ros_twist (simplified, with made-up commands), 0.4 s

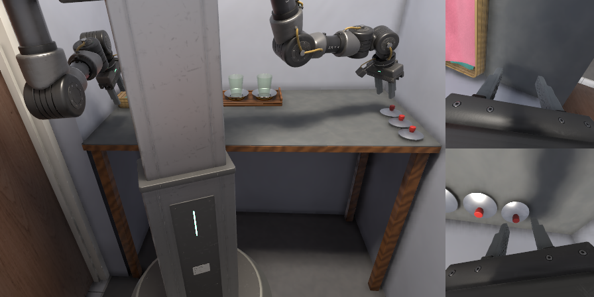R 129 -776 92, 7 -37 -93, 99 16 1, 40. L 397 149 130, 32 -13 -94, -88 34 -34, 61. Base. Camera -698 55 511, 83 -21 -52, -28 -96 -5

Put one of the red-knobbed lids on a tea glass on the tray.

right_twist: {linear: {x: -0.011, y: -0.046, z: -0.046}, angular: {x: 0.01, y: 0.00, z: -0.02}}
right_gripper: {position: 0.040}
left_twist: {linear: {x: 0.000, y: 0.000, z: 0.000}, angular: {x: 0.00, y: 0.00, z: 0.00}}
left_gripper: {position: 0.061}
cmd_vel: {linear: {x: 0.000, y: 0.000}, angular: {z: 0.000}}
